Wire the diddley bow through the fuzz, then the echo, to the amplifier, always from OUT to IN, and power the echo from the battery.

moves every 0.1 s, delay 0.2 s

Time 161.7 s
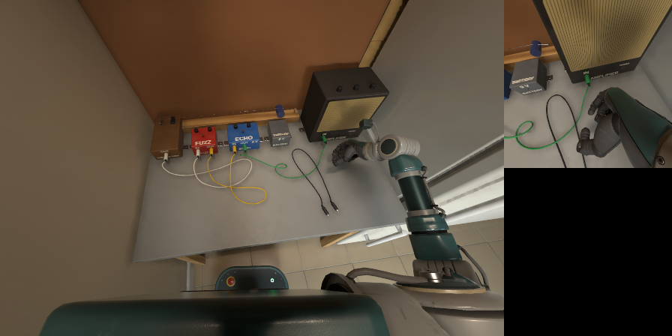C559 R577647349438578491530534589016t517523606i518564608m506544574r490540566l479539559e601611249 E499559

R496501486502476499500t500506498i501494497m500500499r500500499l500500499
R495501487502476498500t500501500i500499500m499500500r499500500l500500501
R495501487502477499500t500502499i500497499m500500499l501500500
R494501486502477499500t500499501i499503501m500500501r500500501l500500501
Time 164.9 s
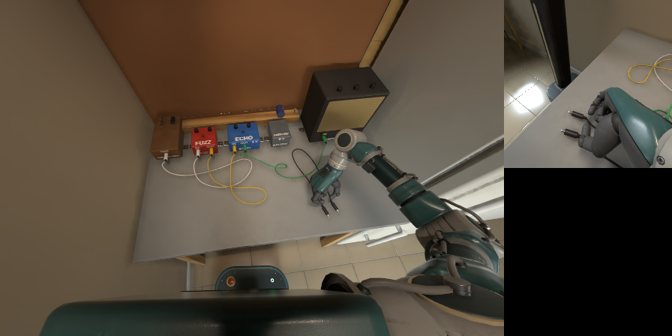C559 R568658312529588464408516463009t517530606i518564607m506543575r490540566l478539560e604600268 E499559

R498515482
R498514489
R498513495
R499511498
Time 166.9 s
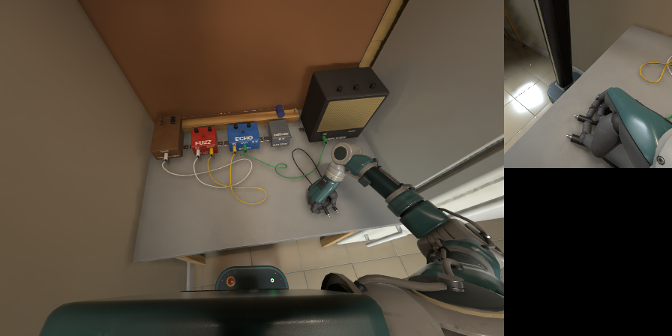C559 R567666306529589465409515463000t518535606i519556607m506544571r490540563l479539556e605602264 E499559

Rt500506497i500494497m500500497r500500497l500500498
Rt500504498i499496498m500500497l500501498
R499499499m500500497r500501498l500501498
R499495499t500505498i500495497
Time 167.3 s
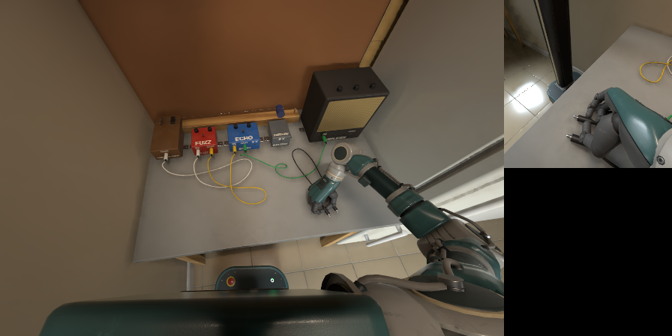C559 R568666306530589465409516463000t518535606i520556608m506544567r491540559l479540554e605602264 E499559

R500490500m500501498r499501498l500501499
R500485500500503500500r499501499l500501499
R499482500500506500500m500501499
R498479501500512499500r500502499
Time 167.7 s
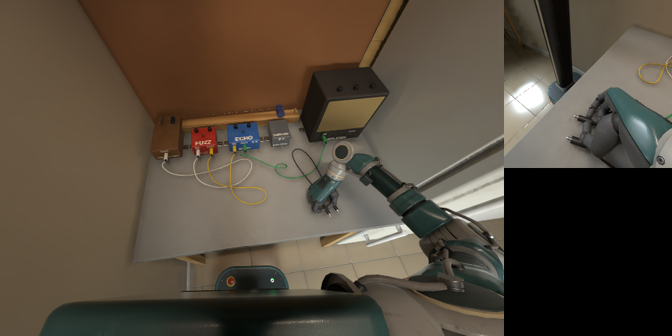C559 R568664306529589465408516463001t518534606i519556608m506544564r490541557l478541552e605601263 E499559

R498478503501517498500
R495484507501521498500
R493493510500522498500
R492498513500523498500
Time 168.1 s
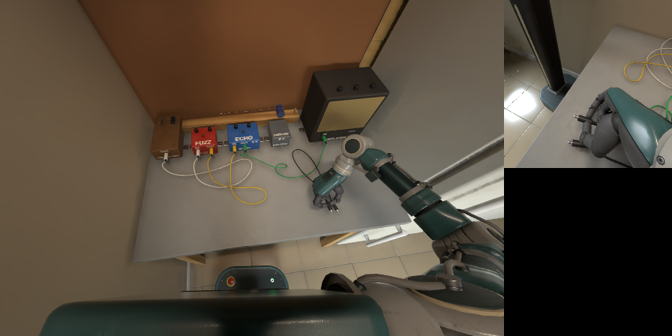C559 R567655307524589460403517481001t518534606i519556608m506545563r490543556l478541551e609598261 E499559

R492499513500524498500
R492499513500524498500
R491500512500523498500
R491500513500523498500
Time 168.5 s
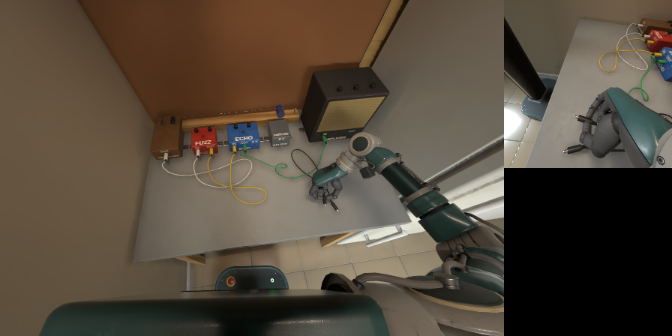C559 R564654312512588454403520514001t518534606i519556608m506545563r490543556l478541551e610598259 E499559

R492500512499523498500
R492499512500523498500
R492500512500523498500
R492500512499524499500
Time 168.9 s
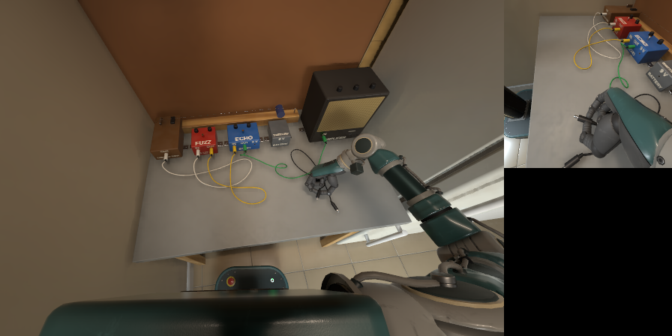C559 R560654318498587451414523545001t518534606i519556608m506545563r490543556l478541551e610598257 E499559

R492500512499524499500
R491499512499523499500
R492499512499523498500
R492500512499523498500
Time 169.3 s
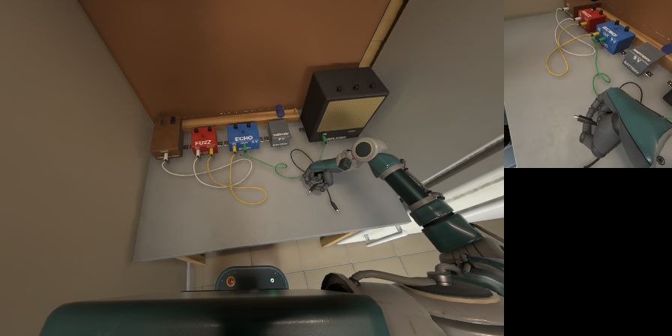C559 R556655323483587453434525571001t518534606i519556608m506545563r490543556l478541551e610599254 E499559

R492500511499523499500
R491499511499523499500
R491499511498524499500
R491499512498524499500
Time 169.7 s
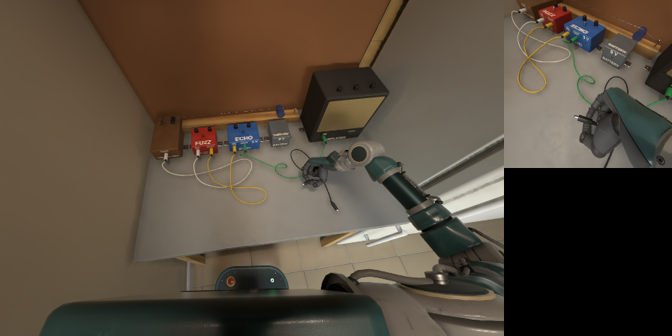C559 R553654329470586459461528588001t518534606i519556608m506545563r490543556l478541551e610600252 E499559

R492500512498523500500
R491500511499523500500
R491500511499524500500
R491499511498524500500
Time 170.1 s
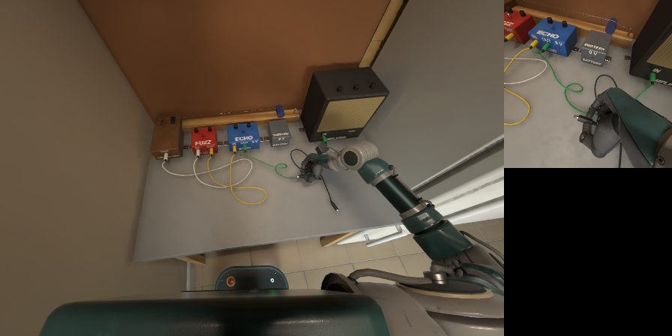C559 R549654334458585469492531595001t518534606i519556608m506545563r490543556l478541551e608603252 E499559

R491499511498523500500
R491499511498523500500
R491499511498523500500
R491499511498524500500
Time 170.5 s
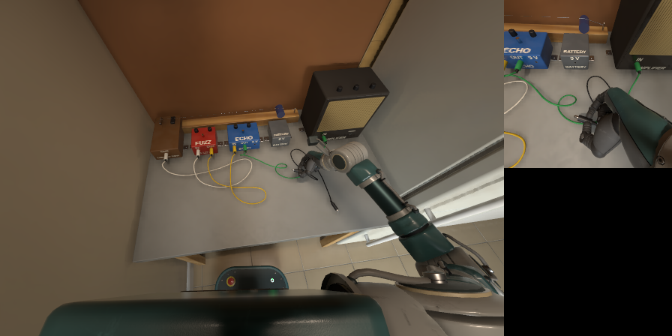C559 R545654340449584482524533591001t518534606i519556608m506545563r490543556l478541551e603608251 E499559

R490499511499524500500
R490500510499523501500i501494496
R490500510499523501500t501505498
R490500511499523501500i501495497
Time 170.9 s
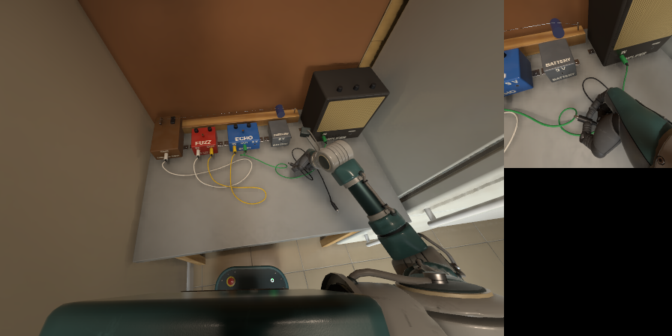C559 R542654345445584498553536577001t518534606i519556608m506545563r490543556l478541551e595615253 E499559

R490499511499523501500
R490499511499523501500e474511512
R490500511499524501500e474510513
R490501513499523501500
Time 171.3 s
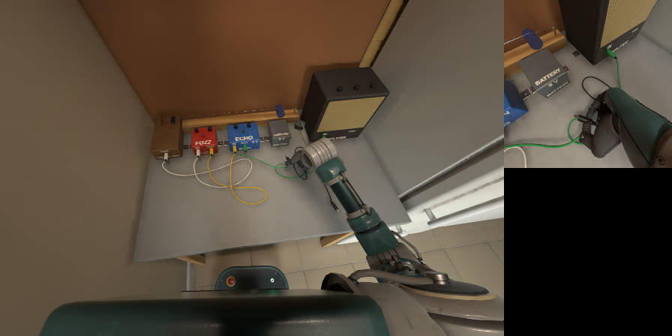C559 R538654351446583515574539555001t518534606i519556608m506545563r490543556l478541551e585622256 E499559

R491503516499523502500
R492506519500520502500
R494508519500517501500
R496507516500513500500
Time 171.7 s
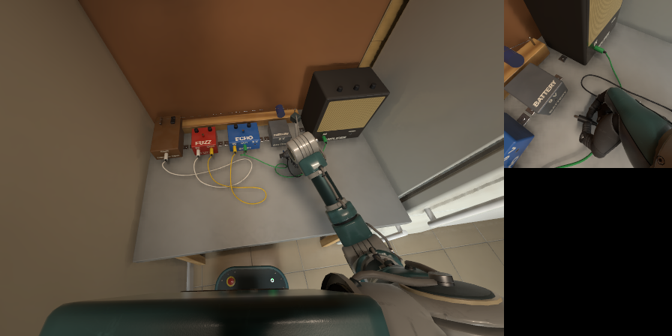C559 R535655357451581531587542527001t518534606i519556608m506545563r490543556l478541551e573626261 E499559

R497505510500509500500
R498502505
hold
hold
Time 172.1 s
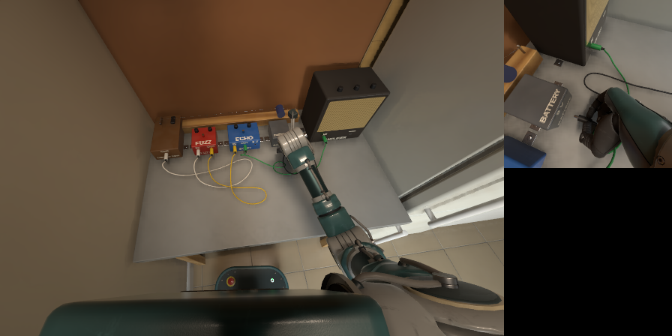C559 R534658363456581539590543512001t518534606i519556608m506545563r490543556l478541551e564627266 E499559

hold
R500500505
R500501511
R499500513
R499500511501500500500
